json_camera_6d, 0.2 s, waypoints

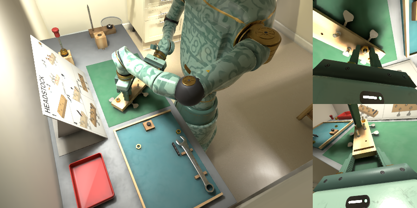R -56 -134 1017, -52 82 -23, -84 -45 29, 63. L -129 -39 905, -4 61 79, -22 76 -61, 28. Base. Camera 751, 5 -61 -79
{"right": {"position": [-0.056, -0.134, 1.017], "rotation": [-0.137, -0.349, -0.927, -0.845, -0.448, 0.293], "gripper": 0.063}, "left": {"position": [-0.129, -0.039, 0.905], "rotation": [0.975, 0.199, -0.102, -0.220, 0.764, -0.606], "gripper": 0.028}, "base": [0.000, 0.000, 0.000]}

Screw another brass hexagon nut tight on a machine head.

{"right": {"position": [-0.055, -0.134, 1.017], "rotation": [-0.137, -0.349, -0.927, -0.845, -0.447, 0.293], "gripper": 0.053}, "left": {"position": [-0.129, -0.039, 0.905], "rotation": [0.970, -0.164, 0.177, 0.238, 0.774, -0.587], "gripper": 0.028}, "base": [0.000, 0.000, 0.000]}
